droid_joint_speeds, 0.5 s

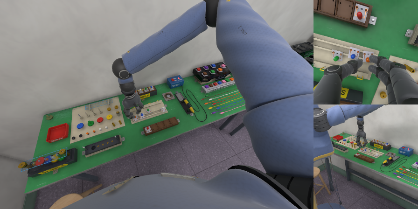R joints 101 7 -117 113 -62 1 76, 580 104 64, -1 0 -100, -47 88 0, 16, tips 0 -20 177, 15 18 178, -15 18 178. Torso joints 723. Base. Head -5 52. Camera 132 -9 731, 61 -5 -79, -8 -100 0

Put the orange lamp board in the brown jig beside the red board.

[-0.07, -0.05, -0.03, -0.08, 0.01, -0.05, -0.01, 0.90, 0.000, 0.000, 0.000, 0.000, 0.000, 0.000, 0.000, 0.000, 0.000, 0.000, 0.000, 0.000, 0.000, 0.00, 0.00]
